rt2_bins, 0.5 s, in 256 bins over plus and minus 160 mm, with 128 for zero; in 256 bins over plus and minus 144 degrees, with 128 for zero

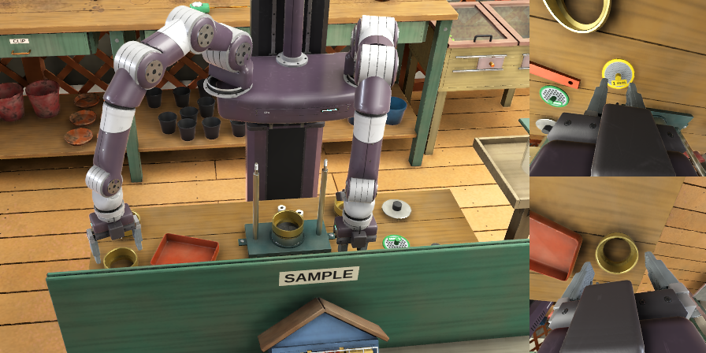R 368 -492 65, 0 1 -100, 34 -94 -1, 94. L 449 84 63, 0 0 -100, 1 -100 0, 36. Base. Camera 1502 -272 1168, -78 10 -62, 11 99 2

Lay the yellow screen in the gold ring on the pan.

0 128 126 127 128 128 128 0 128 128 128 128 128 128 158 128 128 128
